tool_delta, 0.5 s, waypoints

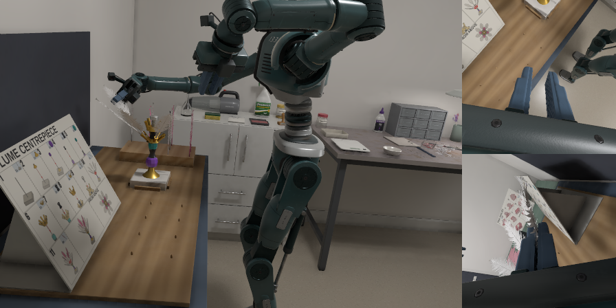R -365 268 1337, -16 18 -97, -60 77 24, 1. L -41 140 955, -26 83 50, 88 -1 47, 18. Base. Camera 548, 3 30 95, 99 -11 0

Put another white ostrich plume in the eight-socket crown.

R487500504500500500499 L500500500 B500500500
